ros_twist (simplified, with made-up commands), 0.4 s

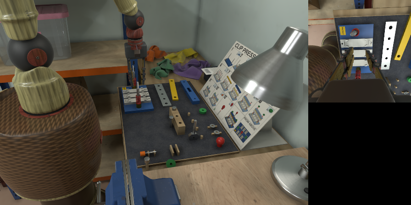R 373 213 63, 1 1 -100, 100 5 1, 38. Camera 309 -720 551, 13 83 -55, 99 -15 0

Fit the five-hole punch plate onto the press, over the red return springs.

twist: {linear: {x: 0.189, y: -0.008, z: -0.069}, angular: {x: 0.00, y: 0.01, z: 0.00}}
gripper: {position: 0.053}
